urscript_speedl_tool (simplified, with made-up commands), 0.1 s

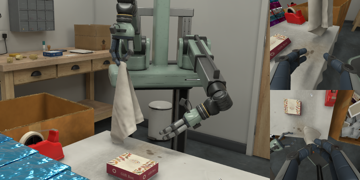R -49 180 1222, -6 99 -8, -89 -2 46, 0, tips 0 -4 145, 12 6 147, -12 2 146. L 124 440 1157, -84 54 4, 14 16 98, 45, tips 0 31 146, 12 -30 147, -12 -31 147. Camera 1259, 0 23 97, 100 -2 0

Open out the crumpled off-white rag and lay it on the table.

right: speedl(in_tool([0.000, 0.000, 0.000, 0.00, 0.00, 0.00]), a=5)
right: rq_move(255)
right: set_thumb([0.000, 0.000, 0.000])
right: set_index([0.000, 0.000, 0.000])
right: set_middle([0.000, 0.000, 0.000])
left: speedl(in_tool([0.000, 0.000, 0.000, 0.00, 0.00, 0.00]), a=5)
left: rq_move(164)
left: set_thumb([0.000, 0.000, 0.000])
left: set_index([0.000, 0.000, 0.000])
left: set_middle([0.000, 0.000, 0.000])
